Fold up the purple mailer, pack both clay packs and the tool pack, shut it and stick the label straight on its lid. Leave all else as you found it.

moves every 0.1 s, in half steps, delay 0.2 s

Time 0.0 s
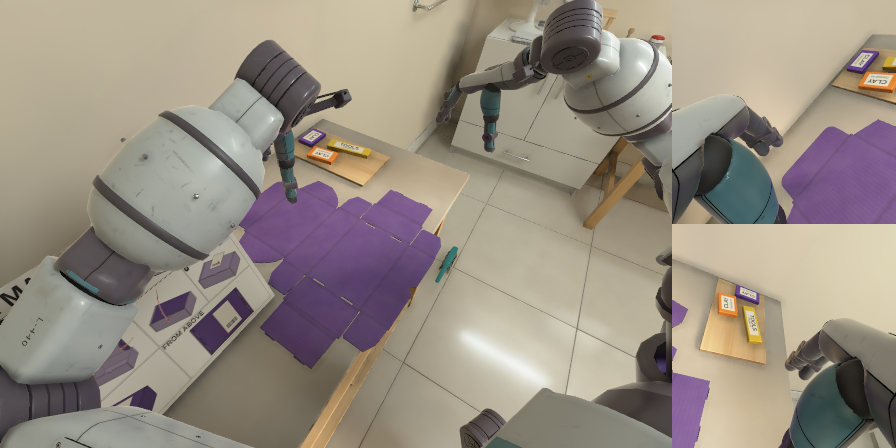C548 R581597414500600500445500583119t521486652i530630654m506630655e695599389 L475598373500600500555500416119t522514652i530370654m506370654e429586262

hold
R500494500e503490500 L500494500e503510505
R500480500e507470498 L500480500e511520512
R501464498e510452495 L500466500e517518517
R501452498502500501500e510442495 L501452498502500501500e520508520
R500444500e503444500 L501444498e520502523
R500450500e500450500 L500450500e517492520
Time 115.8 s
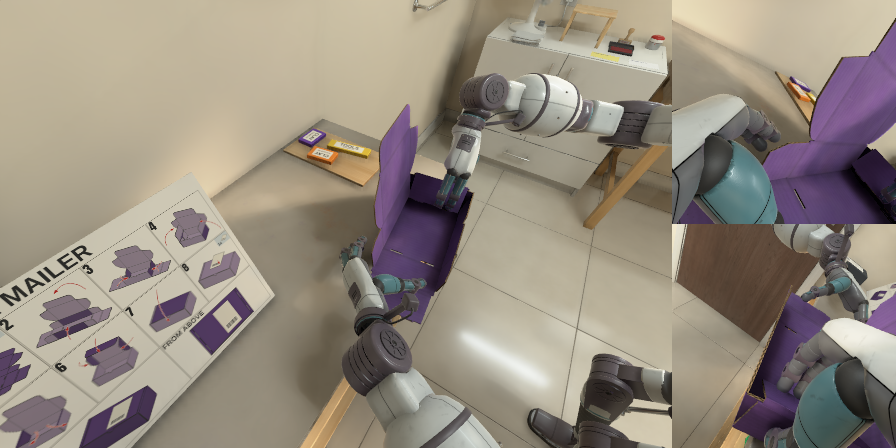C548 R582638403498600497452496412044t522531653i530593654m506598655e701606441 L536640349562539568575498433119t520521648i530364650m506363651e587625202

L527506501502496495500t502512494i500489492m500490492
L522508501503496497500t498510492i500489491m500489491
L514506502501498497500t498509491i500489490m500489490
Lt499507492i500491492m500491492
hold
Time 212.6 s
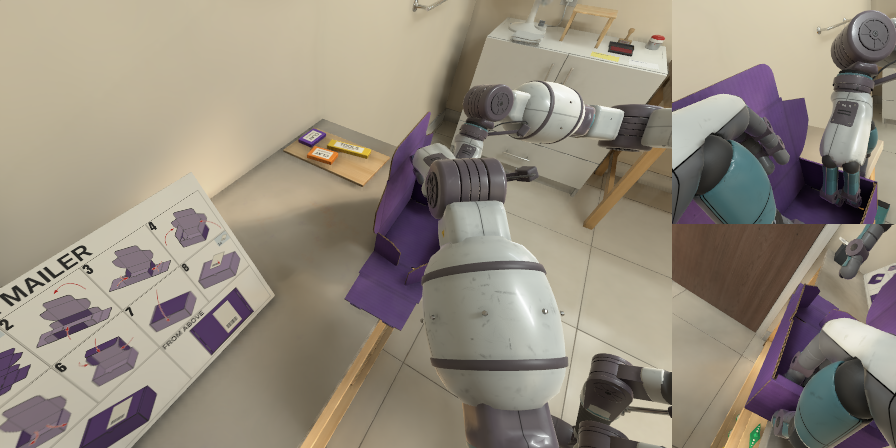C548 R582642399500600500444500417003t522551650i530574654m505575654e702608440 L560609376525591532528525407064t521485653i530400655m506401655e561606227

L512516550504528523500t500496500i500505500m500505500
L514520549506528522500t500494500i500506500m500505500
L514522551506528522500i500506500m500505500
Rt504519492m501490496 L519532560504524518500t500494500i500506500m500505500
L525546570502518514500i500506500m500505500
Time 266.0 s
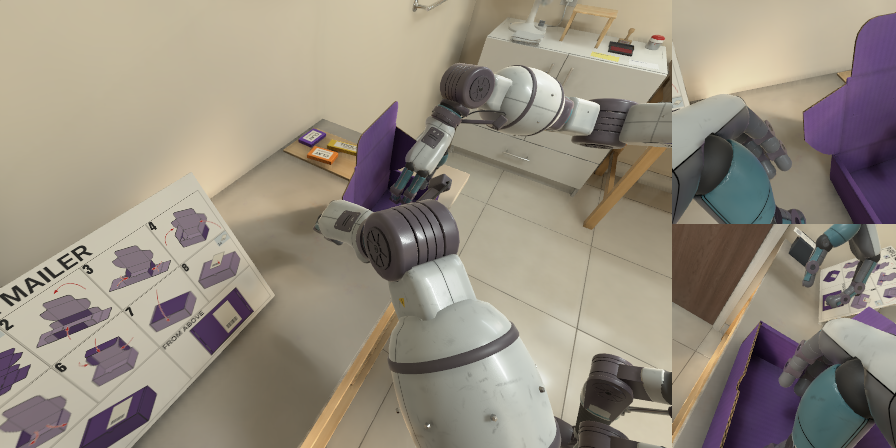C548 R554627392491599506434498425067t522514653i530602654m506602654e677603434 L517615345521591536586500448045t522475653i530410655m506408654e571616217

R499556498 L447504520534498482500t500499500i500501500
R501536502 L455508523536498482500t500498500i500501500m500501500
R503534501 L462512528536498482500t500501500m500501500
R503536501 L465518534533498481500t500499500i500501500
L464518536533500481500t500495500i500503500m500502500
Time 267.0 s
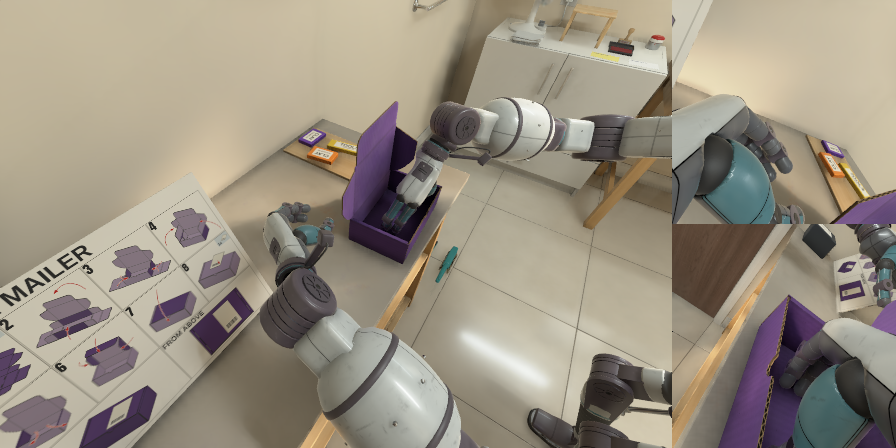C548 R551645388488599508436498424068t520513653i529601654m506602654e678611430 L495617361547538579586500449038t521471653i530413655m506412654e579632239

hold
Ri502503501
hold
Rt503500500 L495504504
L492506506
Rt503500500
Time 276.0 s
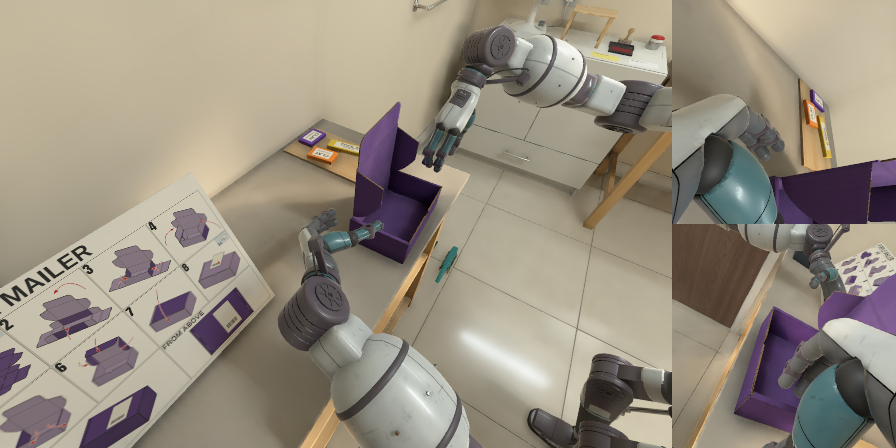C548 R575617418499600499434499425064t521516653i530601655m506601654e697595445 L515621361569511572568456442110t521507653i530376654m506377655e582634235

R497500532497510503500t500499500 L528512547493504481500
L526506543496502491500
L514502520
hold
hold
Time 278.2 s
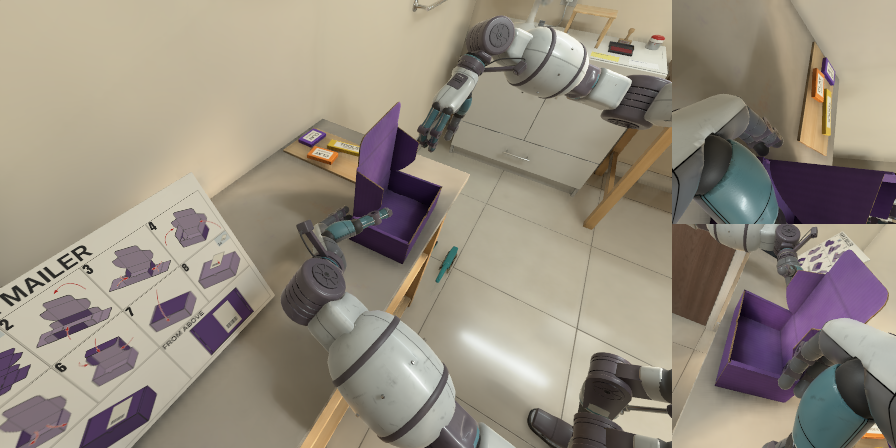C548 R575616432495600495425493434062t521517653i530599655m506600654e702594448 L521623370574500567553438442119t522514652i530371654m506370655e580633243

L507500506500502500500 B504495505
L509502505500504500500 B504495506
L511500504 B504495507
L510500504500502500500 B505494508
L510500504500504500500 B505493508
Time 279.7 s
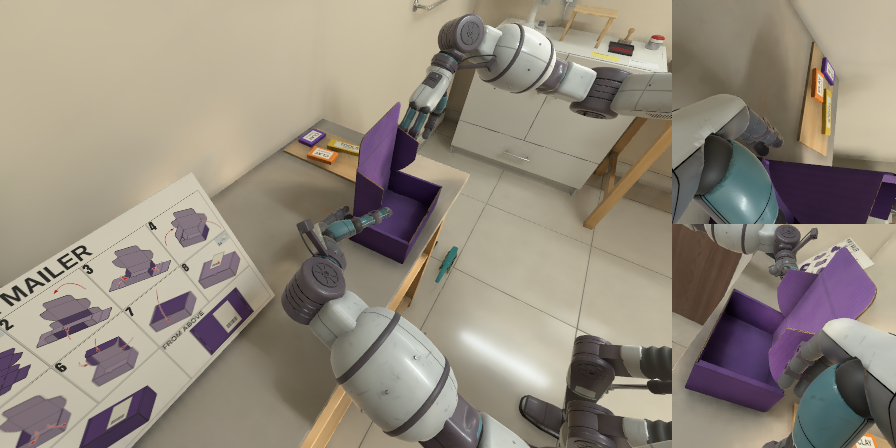C548 R560616433495600495432493427062t521517653i530599655m506600654e686594460 L521623371574500567553439442119t522514652i530371654m506370655e583634247

L513500506500504500500 B507492510
L512502505500504500500 B506492510
L513500507500504500500 B506492510
L514498506500504500500 B507492510
L514498506500504500500 B507491510
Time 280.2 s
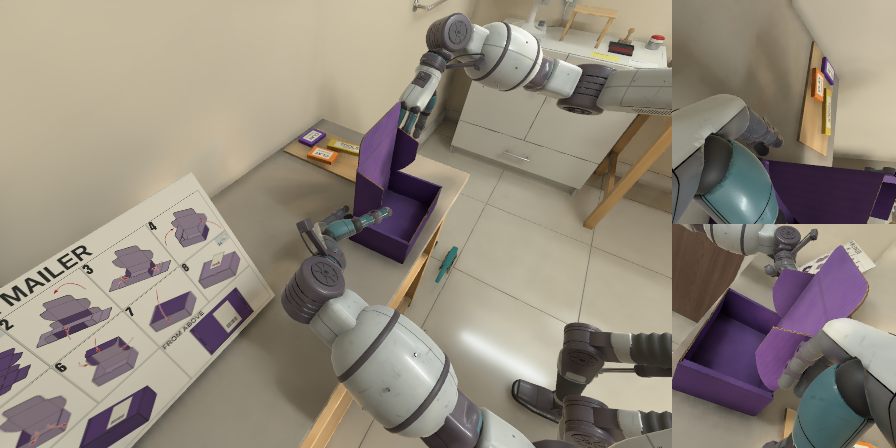C548 R555616433495600495434493425062t521517653i530599655m506600654e678594465 L521623371574500567553438441119t522514652i530371654m506370655e584634250

L512502505500504500500 B507492510
L512502505500504500500 B506492509
L512500505502504499500 B506493509
L512498505502504499500 B506493509
L512500505500504500500 B505494508
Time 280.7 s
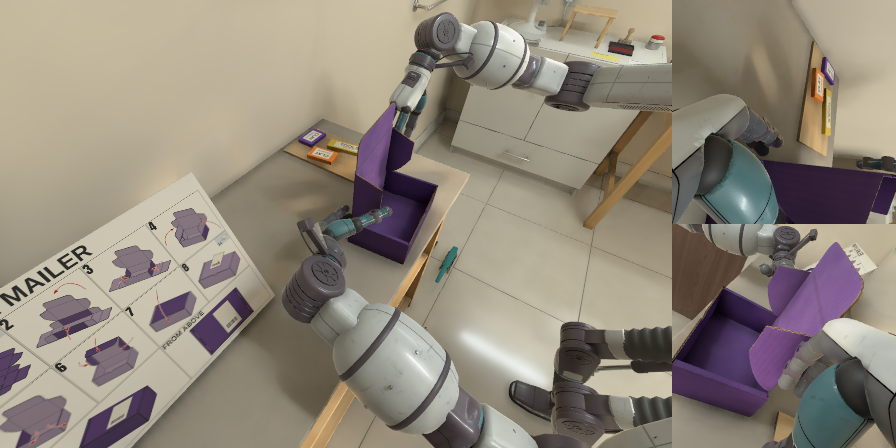C548 R548616433496600494437493422062t521517653i530599655m506600654e671594469 L521623371574500567553439441119t522514652i530371654m506370655e585635251

L510500506500504500500 B505494507
L509500504500504500500 B505494507
L509500502 B504494507
L507500504500502500500 B504495506
L507500505500502500500 B504496506
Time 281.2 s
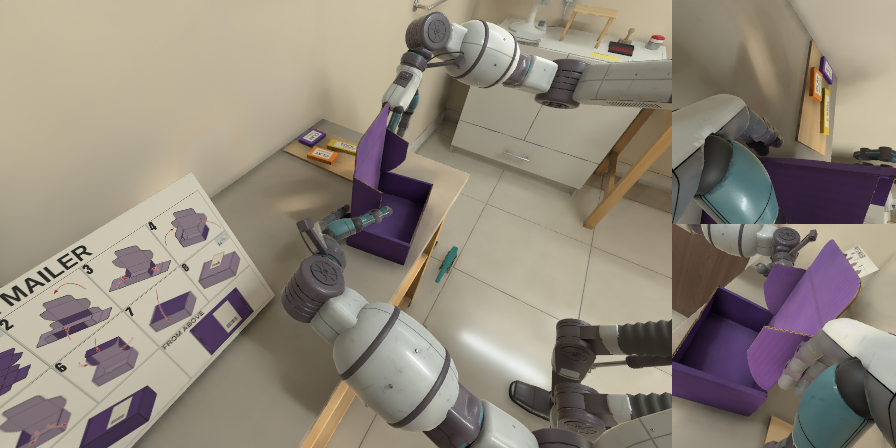C548 R544616432496600494440493421062t521517653i530599655m506600654e665594473 L521623371575499567552439441119t522514652i530371654m506370655e586635253

L507500503500502500500 B503496505
L504502501500502500500 B503496504
L504500501500502500500 B502497503
L505500503 B502498503
hold
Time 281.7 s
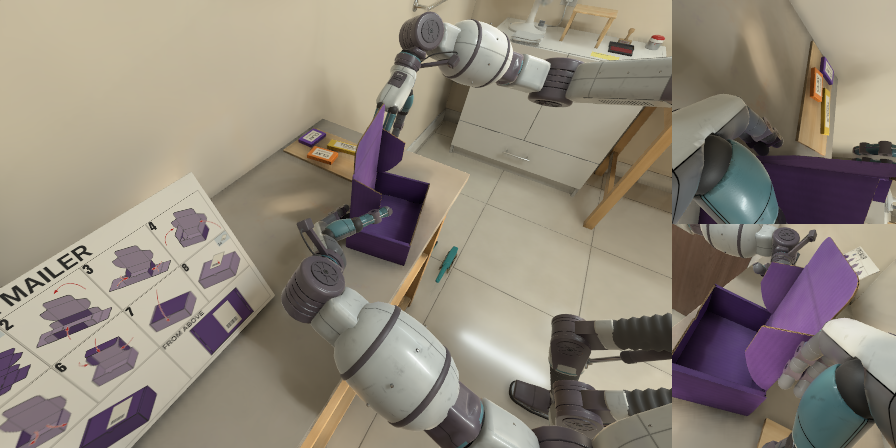C548 R541616432496600494441493419062t521517653i530599655m506600654e661594475 L521623371574500567553439441119t522514652i530371654m506370655e587635254

B501499502
hold
L502498502500502500500 B501499501
L507500503 B502497502
L507500505500502500500 B504495505
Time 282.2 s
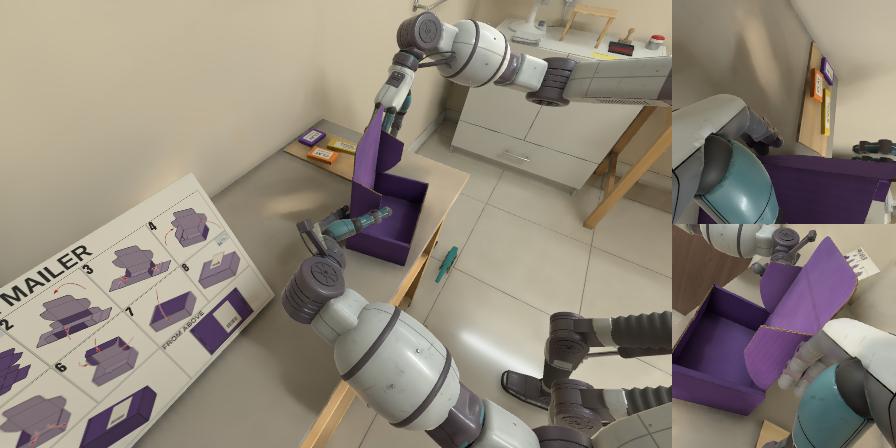C548 R540616432496600494442493419062t521517653i530599655m506600654e660594475 L521623371574500567553439441119t522514652i530371654m506370655e587635254

L509502506500504500500 B505493508
L512500508500504500500 B507492510
L516500507500504500500 B508491512
L518500507500506500500 B509489513
L519502507500506500500 B509489514
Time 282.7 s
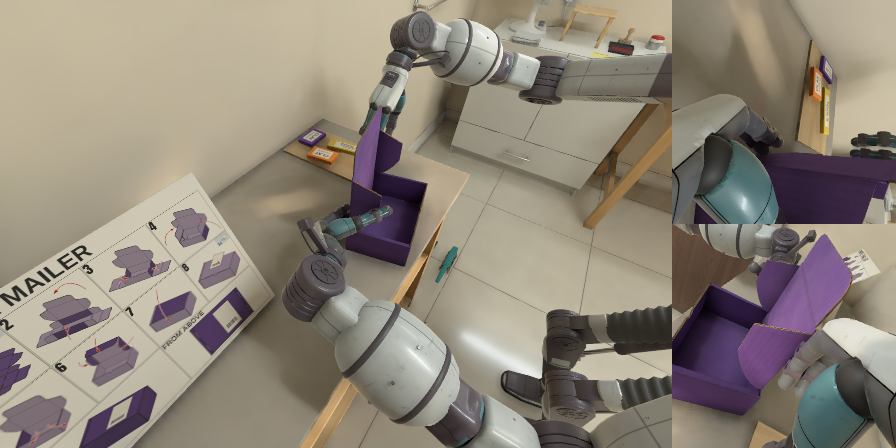C548 R536616432496600494444493418062t521517653i530599655m506600654e655594478 L522623372575500567552439441119t522514652i530371654m506370655e588636256

L518500509500506500500 B509489514
L517500508500506500500 B509490513
L515500506500506500500 B508491511
L513500506 B506492509
L509498505500502500500 B504494507
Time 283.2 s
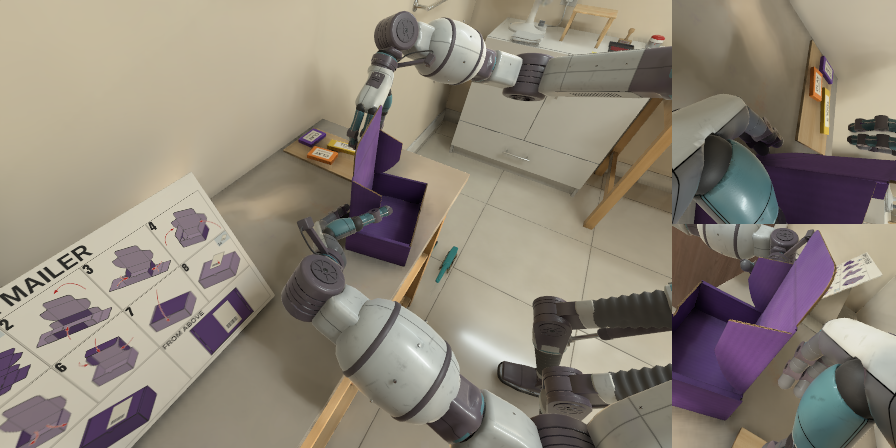C548 R527616430496600494448493415062t521517653i530599655m506600654e645594482 L521623372575500566552439441119t522514652i530371654m506370655e589636258

L506498501500502500500 B503496504
hold
hold
hold
hold
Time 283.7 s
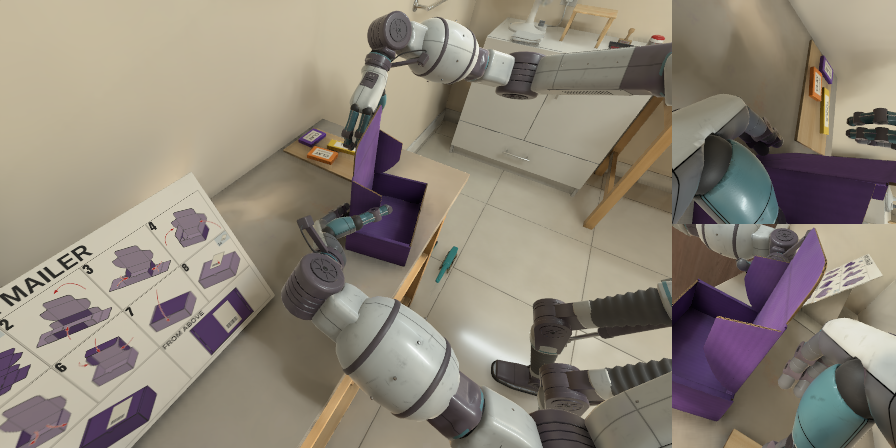C548 R525616430496600494450493414062t521517653i530599655m506600654e640594485 L521623372575500566552439441119t522514652i530371654m506370655e589636260

hold
hold
R475504533502502502500t500497500i500502500m500502500
R453506565505502506500t500494500i500506500m500505500
R442508579505502506500t500491500i500509500m500508500
R442510579507504505500t500489500i500510500m500510500
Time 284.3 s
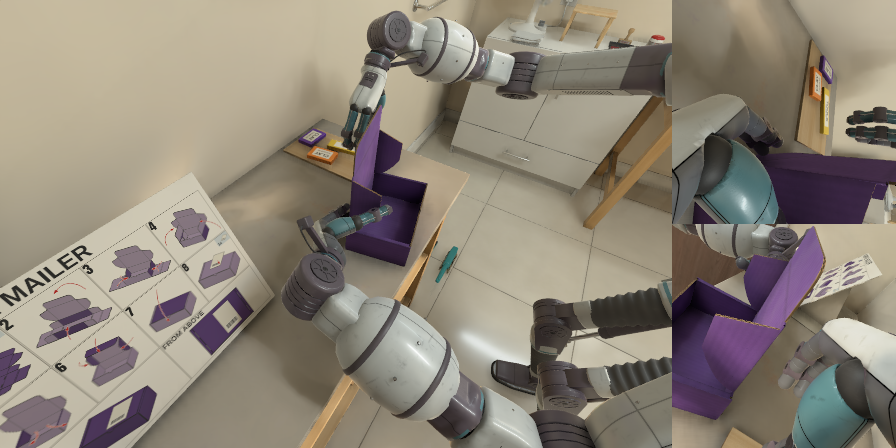C548 R523616433496600495449493414063t521517653i530600655m506600654e639594484 L522623372575500566552439441119t522514652i530371654m506370655e589636260

R444508576509504505500t500489500i500510500m500511500
R444506576509504507500t500490500i500510500m500510500
R444506578507504507500
R442508579507502507500
R442508579509502507500e456466483
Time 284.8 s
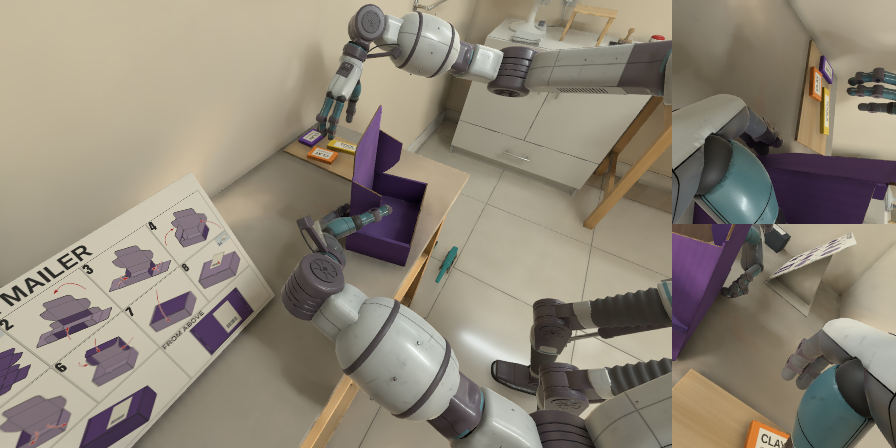C548 R507618454491600500447495415093t521501653i530615655m506615654e631590481 L521623372575500566552439441119t522514652i530371654m506370655e589636260

R442508577509504507500t500498500i500501500m500502500
R444506578509504507500t500496500i500504500m500504500
R447506570507504505500
R466502544
R488500515504502502500
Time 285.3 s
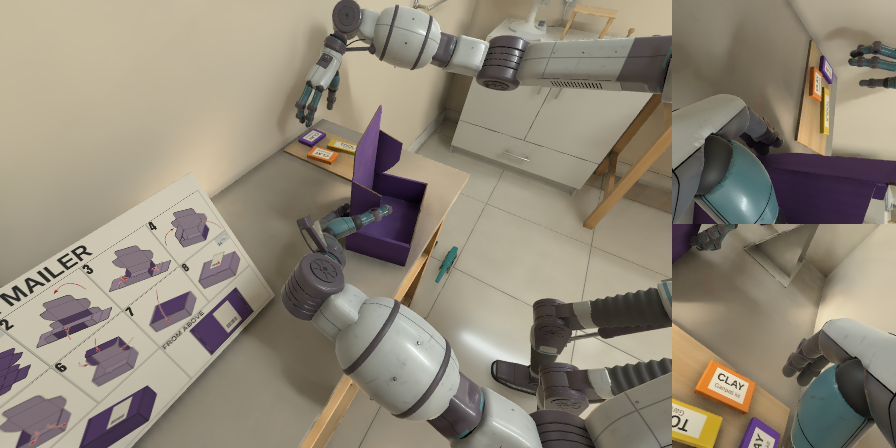C548 R491621475486599505446496416103t521496653i530620655m506619654e617582474 L521623372575500566552439441119t522514652i530371654m506370655e589636260

hold
hold
hold
hold
R498500500
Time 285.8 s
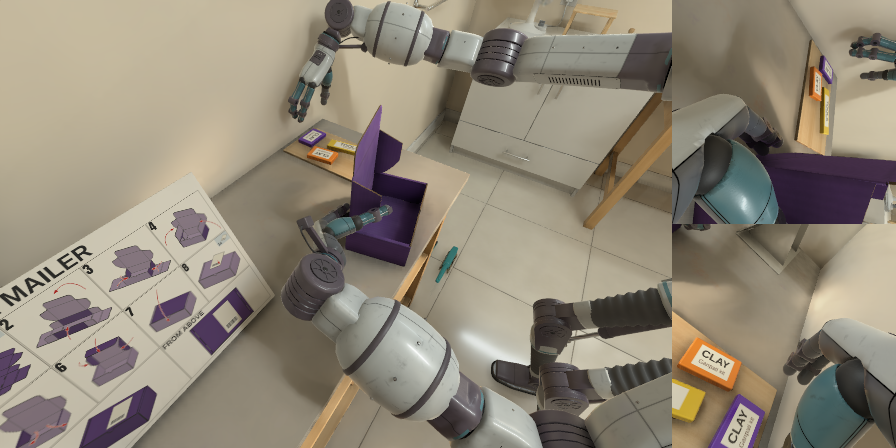C548 R487621481485599507444497417107t521494653i530622655m506621654e613578471 L522623372575500566552439441119t522514652i530371654m506370655e589636260

R498500500
R498500498
hold
hold
hold
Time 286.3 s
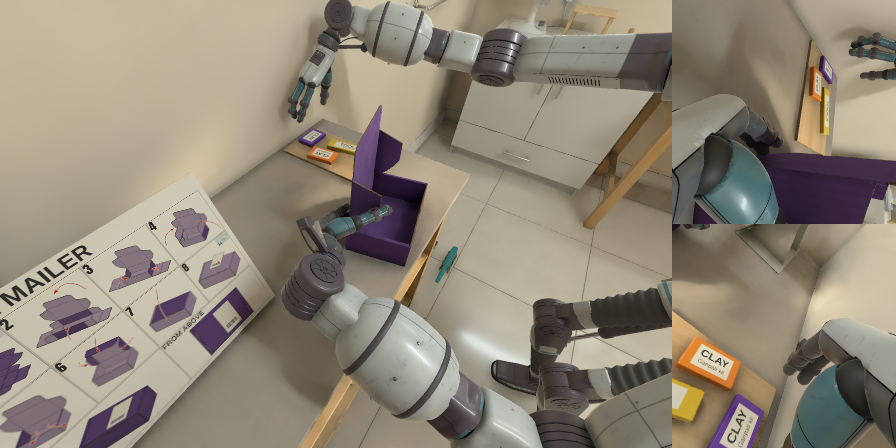C548 R487621481485599507444498417107t521494653i530622655m506621654e612578471 L521623372575500566552439441119t522514652i530371654m506370655e589636260

R498530502500502500500t500501500
R498562502500506500500i500499500
R498580500500506500500t500503500m500499500
R496574500500506502500t500506501i500497500m500497500
R498556500t500501500i500499500m500499500
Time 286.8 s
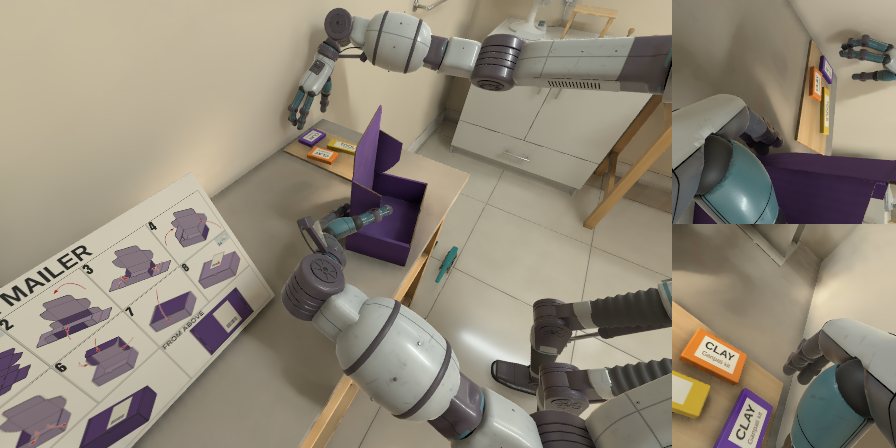C548 R487628481485599508443498418106t521495653i530622655m506621654e612581470 L522623372575500566552439441119t522514652i530371654m506370655e589636260

R500540500t500503500i500499500m500498500
R500530500t500498499m500500501
R502530500
R500518500t500498500
R500506500m500500499
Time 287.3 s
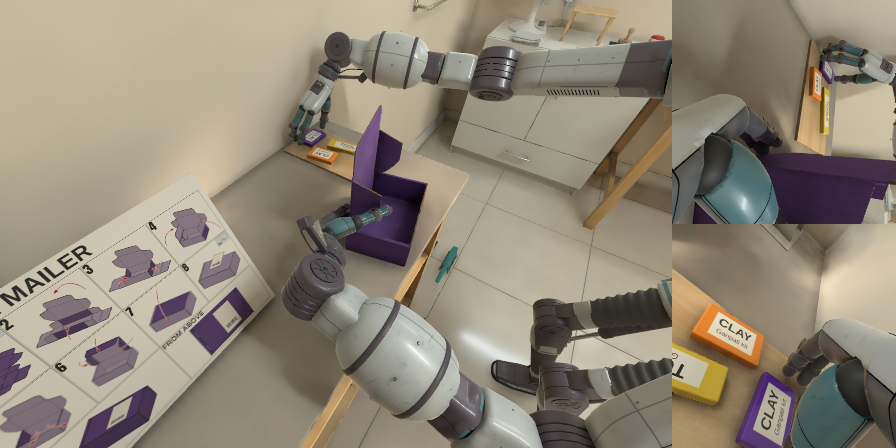C548 R486643481484598508440497420101t521498653i530619655m506619655e613587467 L521623372575500566552439441119t522514652i530371654m506370655e589636260

hold
hold
hold
hold
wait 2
R502500500
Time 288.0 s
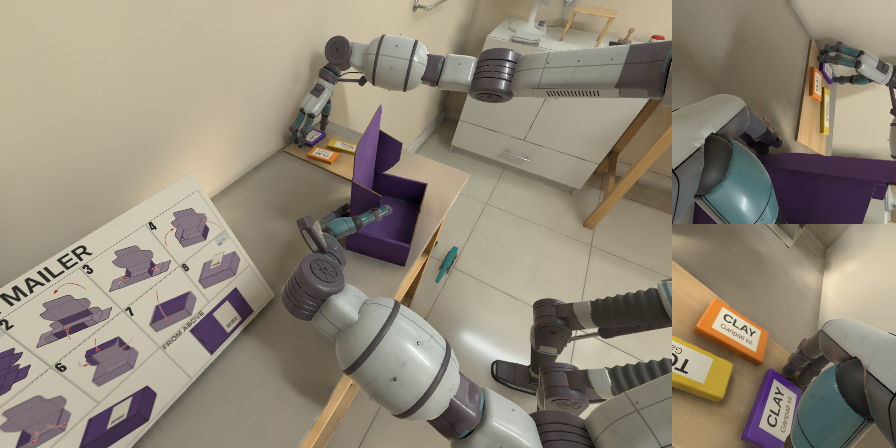C548 R486645481484598508440497420102t521497653i530619655m506619654e613588467 L521623372575500566552439441119t522514652i530371654m506370655e589636260

hold
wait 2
R500498500
R500496500t500501500m500498501
R500496500t500505500i500496500m500494501
Rt500508500i500493500m500491500
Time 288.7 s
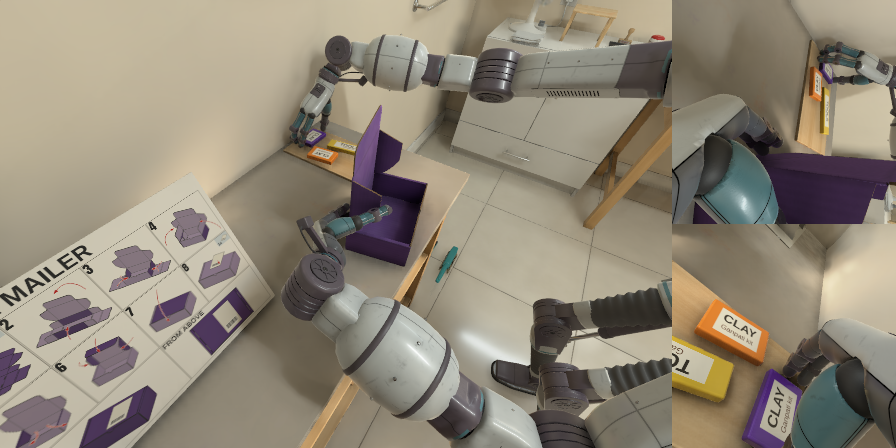C548 R486644481484598508440497420102t521497653i530619655m506619654e613588467 L521623372575500566552439441119t522514652i530371654m506370655e589636260

Rt500510500i500490500m500489500
Rt500510500i500490500m500490500
Rt500504500i500492500m500495500
Rt500499500i500502500m500500499
Rt500507500i500499500m500498499
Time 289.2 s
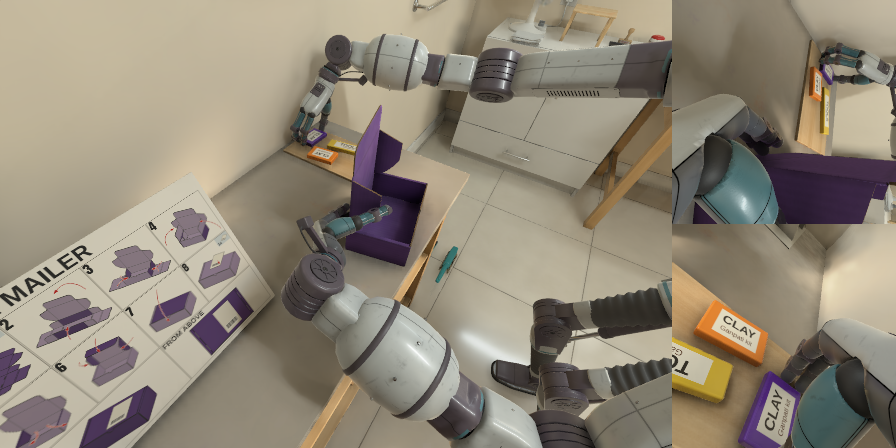C548 R486644481484598508440497420082t521506653i530609655m506608655e613588467 L521623372575500566552439441119t522514652i530371654m506370655e589636260

Rt500515500i500494500m500496500
Rt501519500i500489500m500494500
hold
Rt500518499i500488499m500492499
hold
Ri500489500
hold
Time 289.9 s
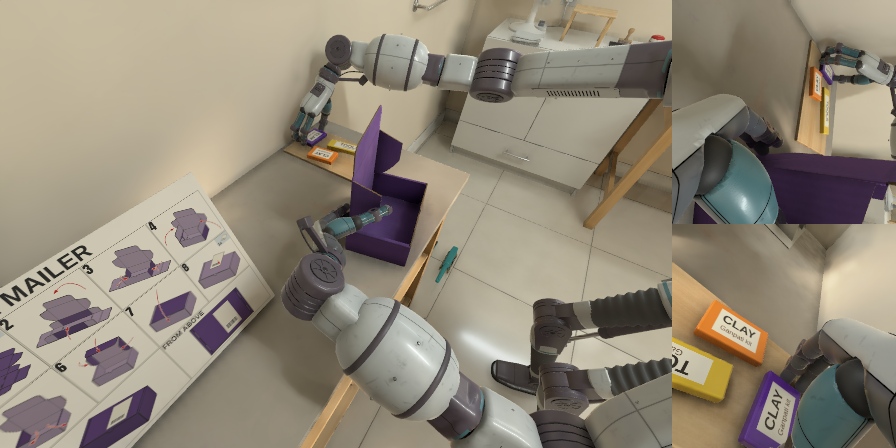C548 R486644481484598508440497420079t521508653i530608655m506608654e613588467 L521623372575500566552439441119t522514652i530371654m506370655e589636260

R500494500e501490506
R500460500
R500420500
R502400498t501517499i499487499m500497500
R507404493500498498500
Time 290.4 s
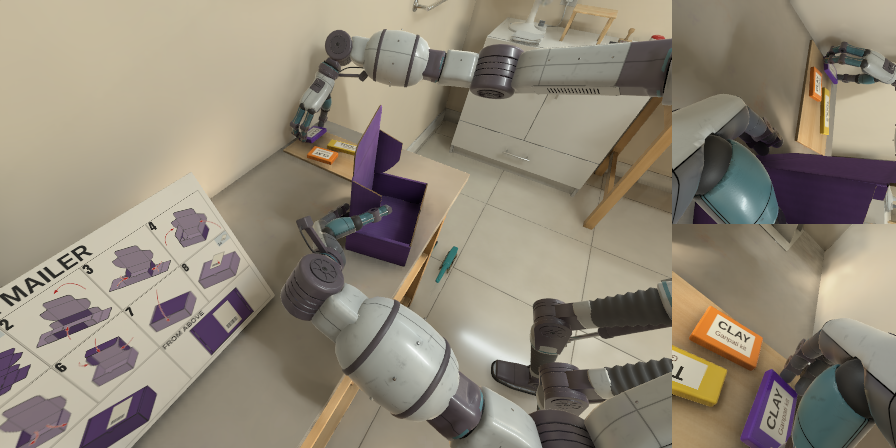C548 R486638481484598508440497420077t521509653i531609655m506604654e614586469 L521623372575500566552439441119t522514652i530371654m506370655e589636260

R535436470500492496500
R562476445499486494500e557522540
R575496432497484494500e563532542
R577492431495482494500e558526534
R577492429495482492500t502516500i499488500
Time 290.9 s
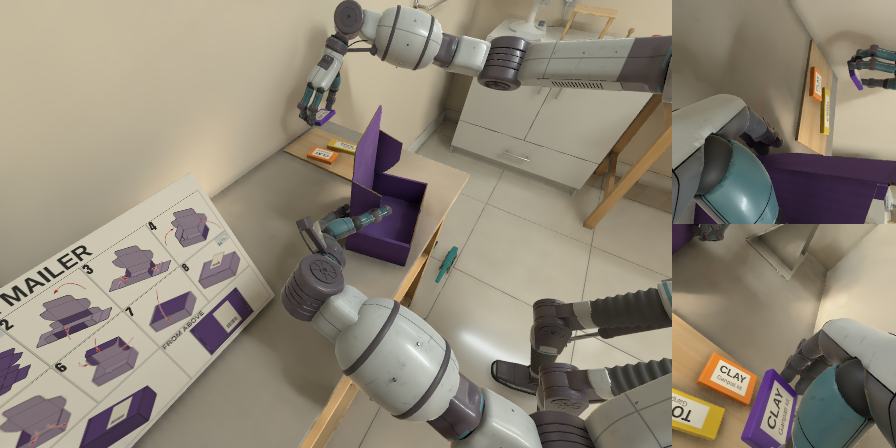C548 R493622474486599508445499417077t521509653i530609654m506605654e621583476 L521623372575499566552439441119t522514652i530371654m506370655e589636260

R577492427497482492500
R577496427497482492500
R577494431495482492500
R577494431495484492500
R579494433497486492500e542508520
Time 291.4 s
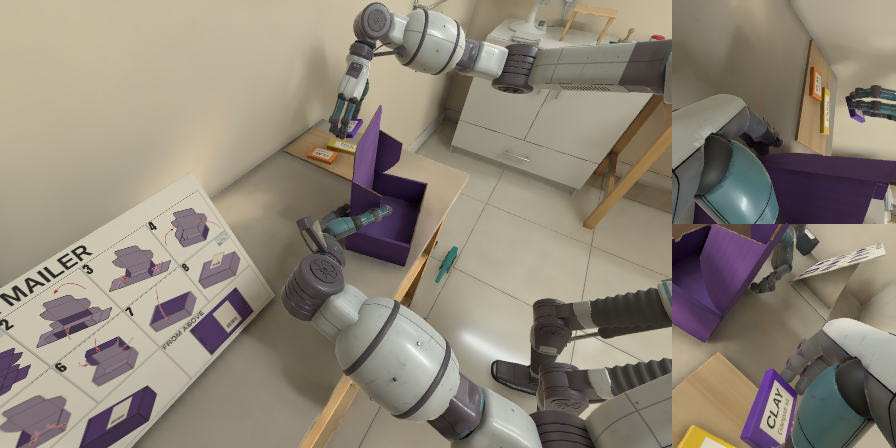C548 R517619454490599505460501408077t522509653i530609654m506604654e635589484 L521623372575500566552439441119t522514652i530371654m506370655e589636260

R587496444e557504526
R596498458496500496500e576506532
R601498463496506498500e584504533
R601500463498506498500e584498531
R596498459498506498500e582492529
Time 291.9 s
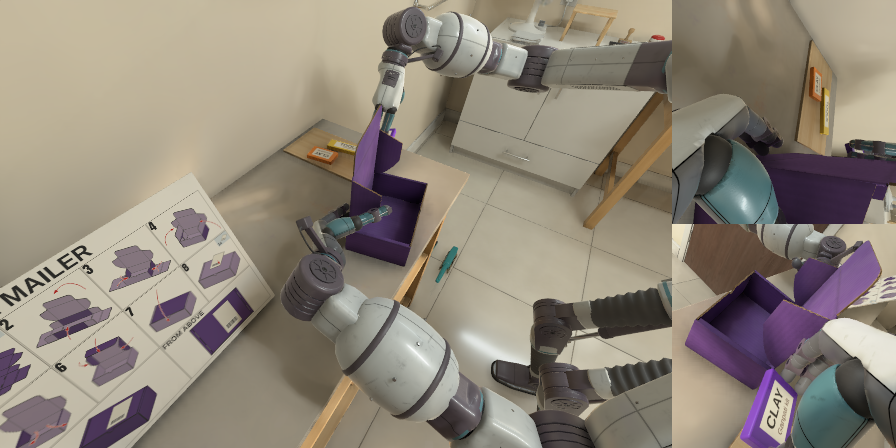C548 R540617439493600503466501406077t522509654i530609654m506604654e650592491 L521623372575500566552439441119t522514652i530371654m506370655e589636260

R590500454496510498500e579490526
R572500436496520502500
R550500418496530504500
R516506406496528504500
R486508405498522502500
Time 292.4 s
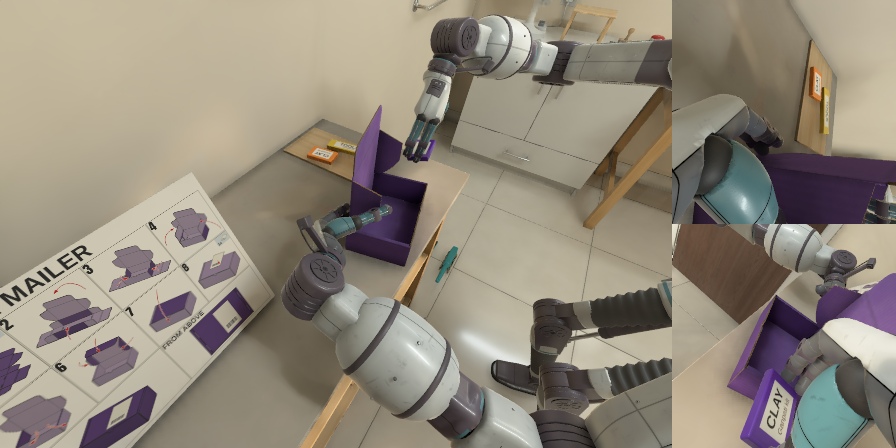C548 R562617427492600504456500410077t522509654i530609654m506604654e671590498 L521623372575500566552439441119t522514652i530371654m506370655e589636260

R463508403498518502500
R458508404496516502500
R458508404496516502500t500517499i499487500m501497500
R458508410500516502500
R454512430505520508500
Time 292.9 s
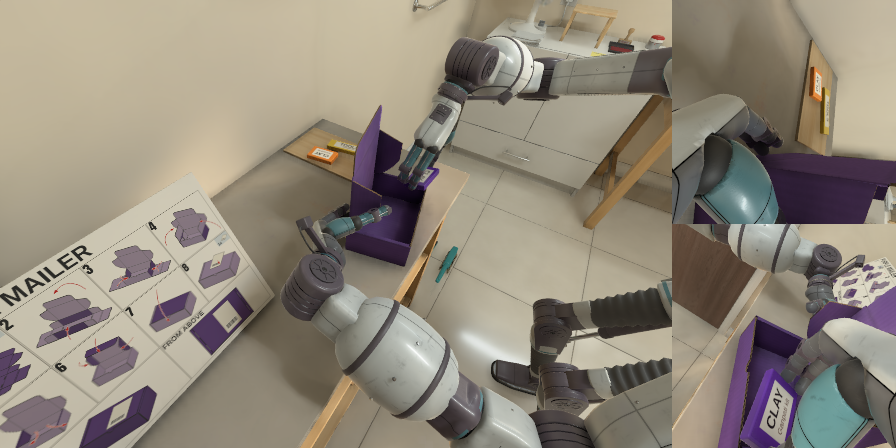C548 R557619399491599504437497422077t522509654i530609654m506604654e660599491 L521623372575499566552439441119t522514652i530371654m506370655e589636260

R449516457510526515500
R447518472514528519500
R451518477516526518500
R470510485509516513500
hold
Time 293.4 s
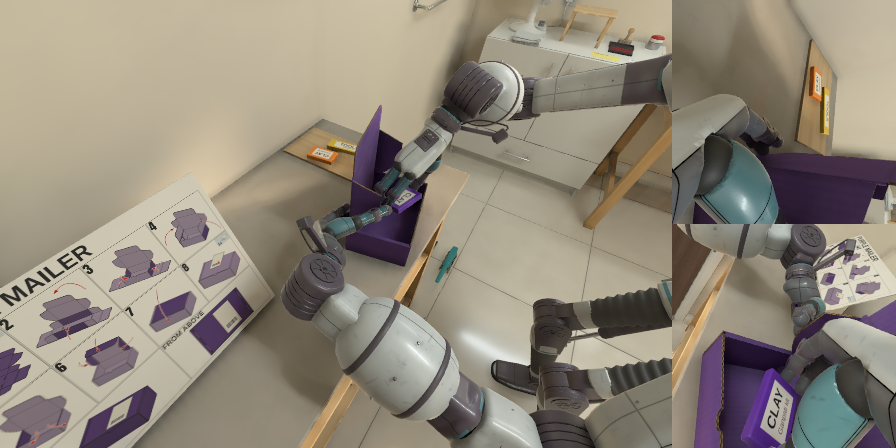C548 R545622386484598512423496436077t521510653i530609655m506605654e643608478 L521623372575500566552439441119t522514652i530371654m506370655e589636260

hold
hold
hold
hold
R494532503499500494500
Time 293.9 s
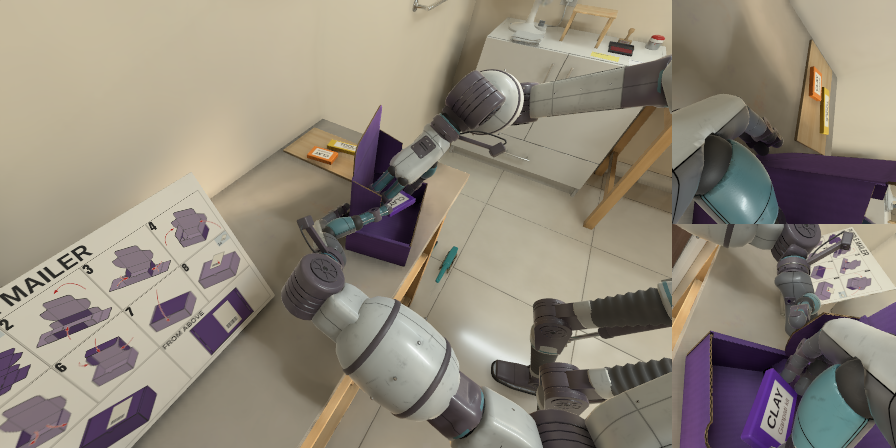C548 R541623384480596517419494441077t521510653i530609655m506605654e640611474 L521623372575500566552439441119t522514652i530371654m506370655e589636260

R492562505497500488500
R490574505495500487500e510516495
R492568503495500488500e508514495
R494550503e510512495
R500532500500500498500
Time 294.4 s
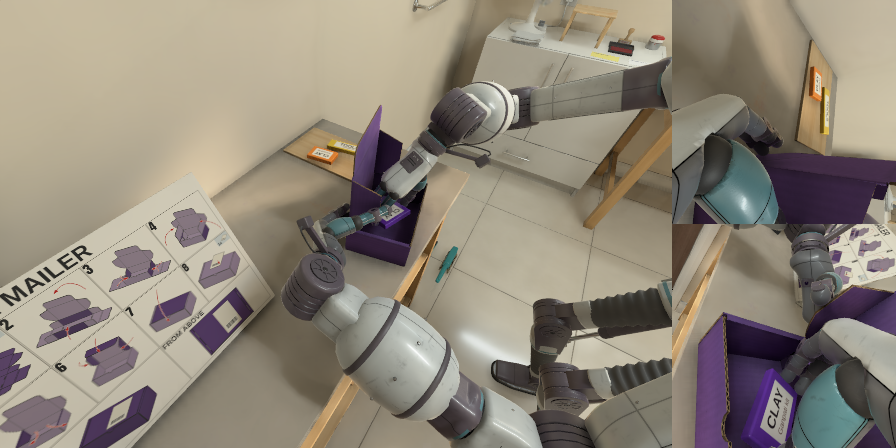C548 R540636385488598515419499441077t521510653i530609655m506605654e641613473 L521623372575500566552439441119t522514652i530371654m506370655e589637260

R500522500
R502522500t501512500i499490500m500497500
R500514502t500504500i500497500m500499500
R500510502t499500500i500501500m500501500
Rt499500500
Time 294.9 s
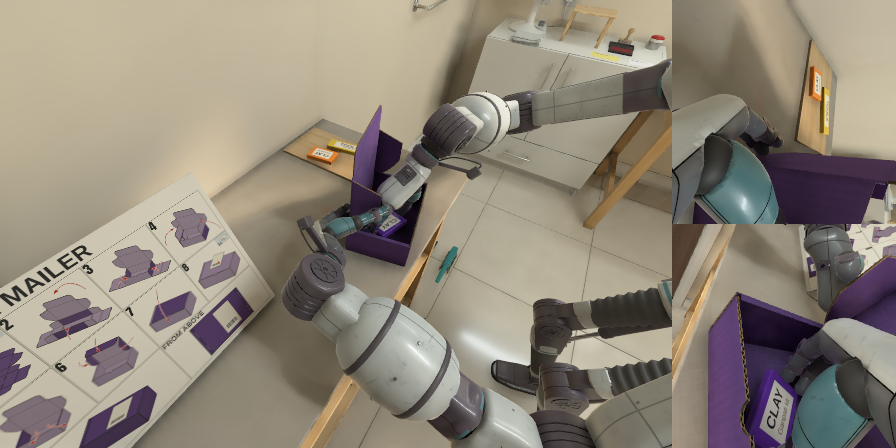C548 R540643384489598514419499441077t521509653i530609655m506605654e643616472 L522623372575500566552439441119t522514652i530371654m506370655e589636260

Rt500499500i500501500m500502501
Ri500501500m500502501
Rt500498500i500503500m500504501
Rt500494500i500506500m500510501
Rt500492500i500507500m500513501
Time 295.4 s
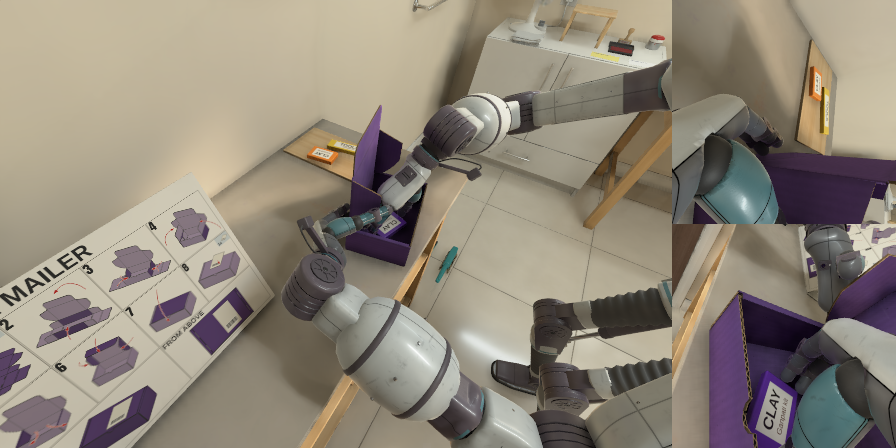C548 R540644384489598514419499441082t521507653i530611655m506606653e644616472 L522623372575500566552439441119t522514652i530371654m506370655e589636260

Rt500494500i500504500m500510501
Ri500501500m500502500
Ri500499500m500498500
hold
hold
R500458500m500499500
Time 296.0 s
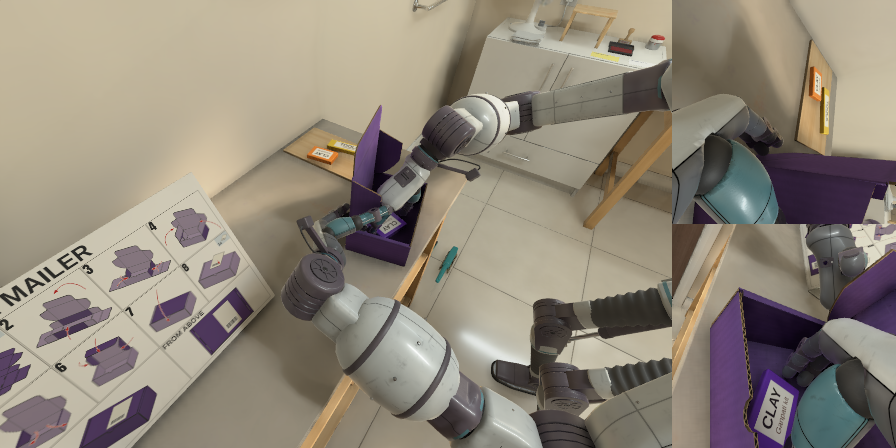C548 R540645385490598514419500442098t521499653i530617655m506618655e644616472 L521623372575500566552439441119t522514652i530371654m506370655e589636260

R502418500i500501500m500500499
R516404502498490498500
R533414509496478496500m500501500
R550432521492470497500
R564454531487468495500
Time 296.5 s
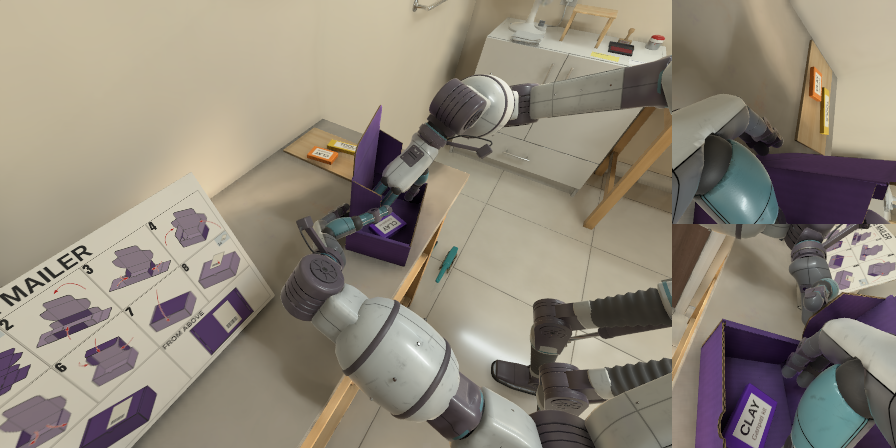C548 R542629385489599513422500437098t521499653i530618655m506617654e640611474 L521623372575499566552439441119t522514652i530371654m506370655e589636260

R562472556489470495500
R555484579495474494500t500499500
R546490594500478496500
R543492598502478496500
R545494598502478496500
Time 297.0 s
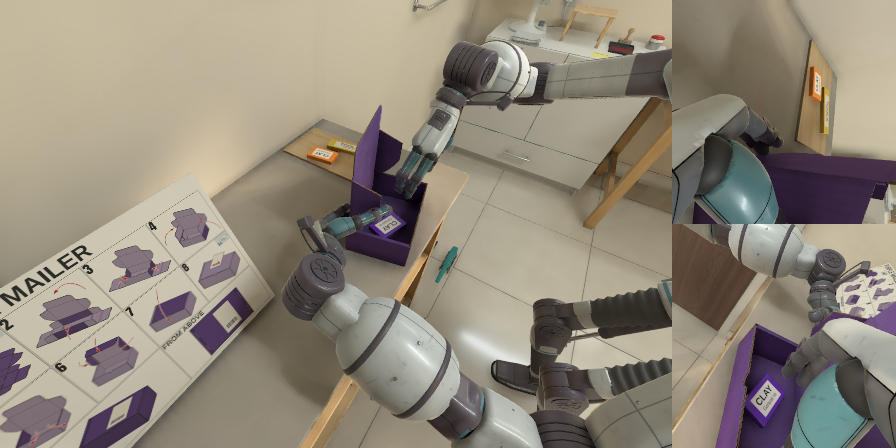C548 R557619399489599504441497419099t521498653i530618655m506618654e655601488 L521623372575500566552439441119t522514652i530371654m506370655e589636260

R539494598502478496500e571450539
R509496600501478494500
R474500597499478492500t500499500i500501500m500501500
R443504583499484492500
R420504565502490496500
